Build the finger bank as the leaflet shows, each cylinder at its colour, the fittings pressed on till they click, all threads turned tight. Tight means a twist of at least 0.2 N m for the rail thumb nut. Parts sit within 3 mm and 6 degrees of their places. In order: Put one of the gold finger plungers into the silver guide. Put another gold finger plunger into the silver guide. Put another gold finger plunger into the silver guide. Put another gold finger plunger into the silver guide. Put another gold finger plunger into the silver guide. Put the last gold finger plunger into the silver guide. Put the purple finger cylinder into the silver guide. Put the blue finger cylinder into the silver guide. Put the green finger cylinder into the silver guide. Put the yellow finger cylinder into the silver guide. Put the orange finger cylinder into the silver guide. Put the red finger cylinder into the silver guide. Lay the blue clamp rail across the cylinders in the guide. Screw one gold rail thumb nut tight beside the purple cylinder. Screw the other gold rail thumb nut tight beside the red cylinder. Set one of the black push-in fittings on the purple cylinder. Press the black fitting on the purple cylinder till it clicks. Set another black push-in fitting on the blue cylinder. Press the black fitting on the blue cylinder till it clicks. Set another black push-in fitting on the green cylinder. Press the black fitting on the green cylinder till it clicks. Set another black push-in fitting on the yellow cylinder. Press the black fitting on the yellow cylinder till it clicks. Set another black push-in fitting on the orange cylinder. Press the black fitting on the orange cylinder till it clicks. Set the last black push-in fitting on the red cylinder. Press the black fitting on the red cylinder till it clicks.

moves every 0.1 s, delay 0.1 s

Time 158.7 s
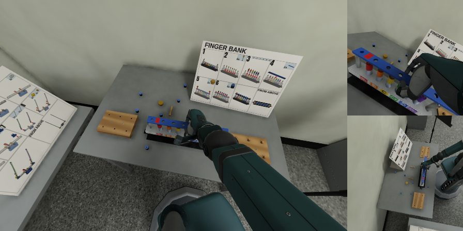C559 R510620306471594514516490598013t517527607i517565609m506545562e539529195 E572559

R500493500
hold
R500498500
hold
hold
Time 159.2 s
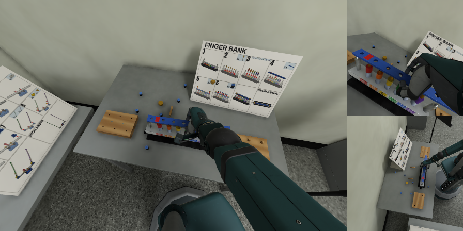C559 R510618306471594514516490598013t517527607i517565609m506545562e540529194 E572559

hold
R501502499
R501504499
R500504500
R500504500501500500500
